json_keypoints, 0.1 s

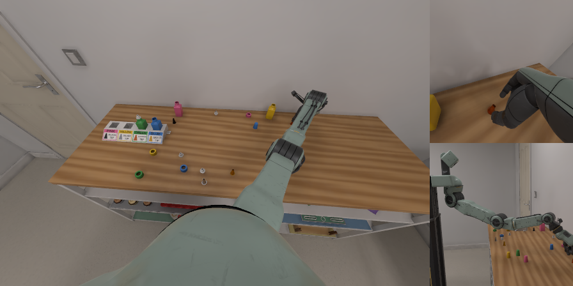R 824 -445 59, 21 14 -97, 57 -82 1, 24, tips 20 26 149, 20 87 150, 8 53 89, -13 48 79. Base. Head 5 50. Camera 106 6 638, 64 5 -77, 8 -100 0
{"arm": {"points": [797.9, -462.5, 174.8, 810.8, -427.1, 58.7, 836.2, -463.4, 58.9], "thumb": [19.6, 26.3, 148.7], "index": [19.7, 86.8, 149.6], "middle": [8.2, 52.6, 89.0], "ring": [-13.3, 48.5, 79.4]}, "base": [0.0, 0.0, 0.000], "head": [0.080, 0.879]}

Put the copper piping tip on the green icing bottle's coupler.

{"arm": {"points": [799.9, -460.5, 164.6, 814.6, -427.8, 48.5, 836.3, -458.8, 48.7], "thumb": [19.6, 30.6, 148.7], "index": [19.6, 83.2, 149.6], "middle": [8.1, 52.8, 88.6], "ring": [-13.3, 48.2, 79.1]}, "head": [0.082, 0.880]}
